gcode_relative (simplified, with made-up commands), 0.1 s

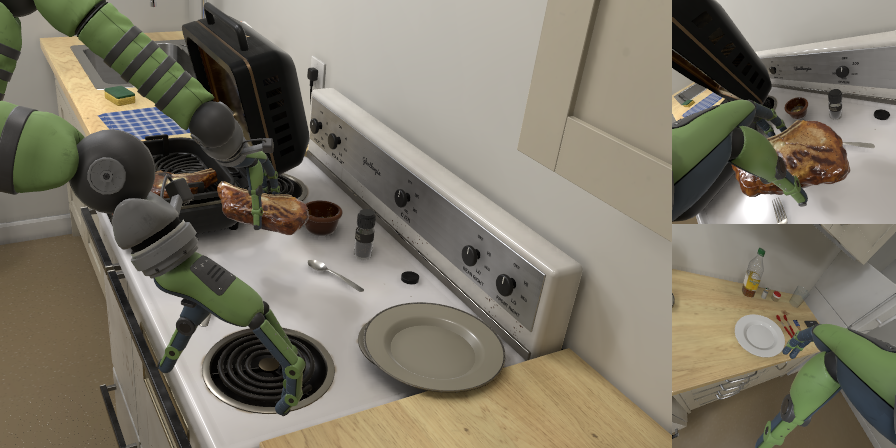R 691 2 326, 0 0 -100, 100 0 0, 118, tips 15 -28 141, 23 110 144, 6 110 144. L 462 643 172, 20 8 -98, 13 -99 -5, 85, tips 17 6 147, 26 -96 146, 1 -92 144. Camera 956 -547 853, -24 84 -48, 95 31 7

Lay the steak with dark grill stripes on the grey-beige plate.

T1 G91 G1 X0.2 Y0.4 Z-0.1
T2 G91 G1 X22.4 Y-6.8 Z-3.0 A0.0 B0.0 C-2.6 S69.8
